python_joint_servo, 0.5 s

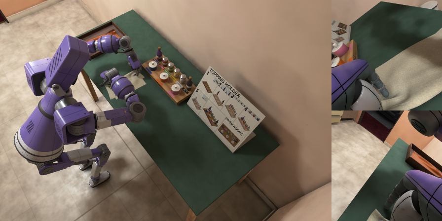R joints 109 21 -83 113 75 -58 1, 393 123 16, 1 4 -100, 0 100 4, 13, tips 16 28 124, 15 68 126, 7 44 74, -10 40 66. L joints 108 31 -67 71 100 -78 -56, 595 91 17, -1 4 -100, 0 100 4, 19, tips 15 -23 125, 15 -71 126, 7 -43 74, -10 -40 66. Torso joints 275. Base. Camera 84 -950 1367, 31 42 -85, 79 -61 -1
right.servo_j([1.897, 0.362, -1.442, 1.977, 1.309, -1.015, 0.010])
right.gripper.move(0.013)
right.move_thumb(0.016, 0.028, 0.124)
right.move_index(0.015, 0.068, 0.126)
right.move_middle(0.007, 0.044, 0.074)
right.move_ring(-0.010, 0.040, 0.066)
left.servo_j([1.883, 0.548, -1.169, 1.247, 1.739, -1.353, -0.969])
left.gripper.move(0.019)
left.move_thumb(0.015, -0.023, 0.125)
left.move_index(0.015, -0.071, 0.126)
left.move_middle(0.007, -0.043, 0.074)
left.move_ring(-0.010, -0.040, 0.066)
torso.move(0.275)
base.move(0.000, 0.000, 0.000)

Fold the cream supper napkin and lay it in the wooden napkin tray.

right.servo_j([1.892, 0.384, -1.440, 1.989, 1.315, -1.014, -0.004])
right.gripper.move(0.017)
right.move_thumb(0.014, 0.024, 0.125)
right.move_middle(0.007, 0.044, 0.075)
left.servo_j([1.882, 0.565, -1.158, 1.225, 1.747, -1.371, -1.005])
left.gripper.move(0.018)
left.move_thumb(0.015, -0.024, 0.125)
left.move_index(0.015, -0.070, 0.125)
left.move_ring(-0.010, -0.040, 0.067)
